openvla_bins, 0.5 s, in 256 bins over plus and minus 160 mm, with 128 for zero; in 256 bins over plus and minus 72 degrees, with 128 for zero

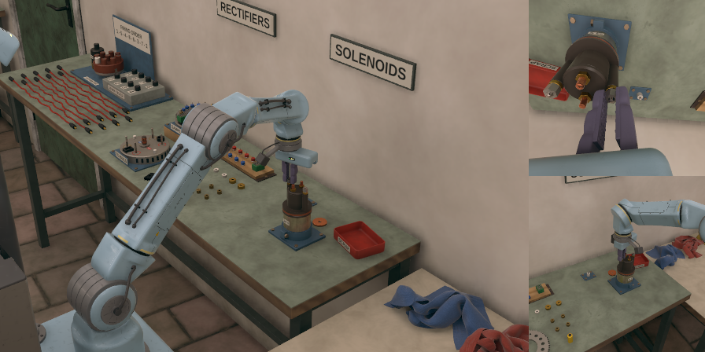R 61 3 1899, 1 88 47, -83 -26 49, 11. Camera 1080, -1 -88 -48

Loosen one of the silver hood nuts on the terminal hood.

128 130 124 127 38 80 0
